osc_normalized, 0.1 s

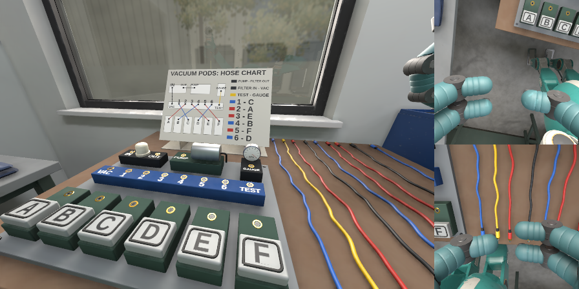R 374 -279 217, -3 13 -99, -17 -98 -12, 14, tips 0 -16 129, 12 15 130, -12 15 130. L 296 404 494, 0 0 -100, 0 -100 0, 25, tips 0 22 129, 12 -21 131, -12 -21 131. Base. Head 0 23. Camera 201 0 250, 92 0 -39, 0 -100 0

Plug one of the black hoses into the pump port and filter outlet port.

[0.001, -0.063, -0.002, -0.053, -0.005, -0.017, 0.77, 0.000, 0.000, 0.000, 0.000, 0.000, 0.000, 0.000, 0.000, 0.000, 0.000, 0.000, 0.000, 0.000, 0.000, 0.000, 0.60, 0.000, 0.000, 0.000, 0.000, 0.000, 0.000, 0.000, 0.000, 0.000, 0.000, 0.000, 0.000, 0.000, 0.000]
